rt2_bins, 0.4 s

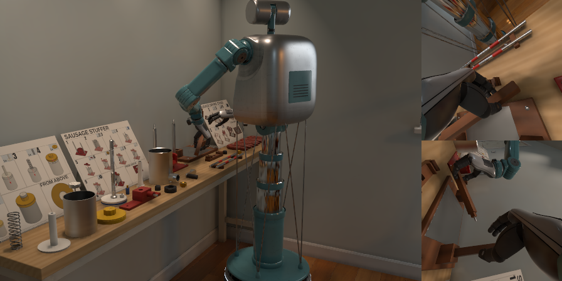R 477 -36 971, 72 27 -64, 3 91 42, 44, tips 15 17 125, 21 76 126, 4 76 125. L 360 183 878, 43 12 -90, 61 69 39, 17, tips 15 -31 124, 22 -62 125, 4 -63 125. Base. Camera -1371 1664 1376, 73 -66 -20, -67 -74 0

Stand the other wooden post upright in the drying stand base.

0 112 133 109 148 171 98 139 128 128 128 128 128 128 128 128 128 138 130 133 104 88 163 250 128 128 128 128 128 128 128 128 128 128 128 128
